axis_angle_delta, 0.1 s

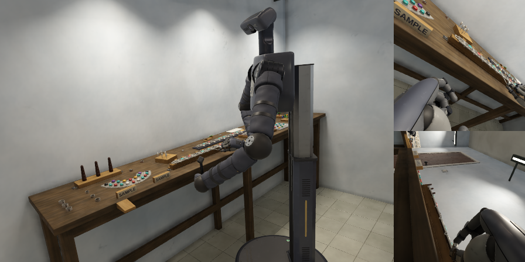R 313 -232 39, 88 -27 -39, 47 58 67, 0, tips 16 35 124, 16 56 126, 6 45 63, -10 43 56, -22 42 51. L 356 121 12, -53 -81 -24, -85 49 22, 28, tips 16 -17 107, 17 -77 108, 6 -44 74, -10 -40 66, -21 -39 60. Base. Camera 228 1330 521, 14 -97 -22, -99 -13 -9

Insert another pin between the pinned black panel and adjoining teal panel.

right position: 0.3 -0.2 0.0; gripper: 0.0; thumb: 0.2 1.3 -0.4; index: 0.2 -1.3 -0.5; middle: 0.0 0.0 0.0; ring: 0.0 0.0 0.0; little: 0.0 0.0 0.0
left position: 0.0 0.0 0.0; gripper: 2.8; thumb: 0.0 0.0 0.0; index: 0.0 0.0 0.0; middle: 0.0 0.0 0.0; little: 0.0 0.0 0.0
base: 0.0 0.0 0.0
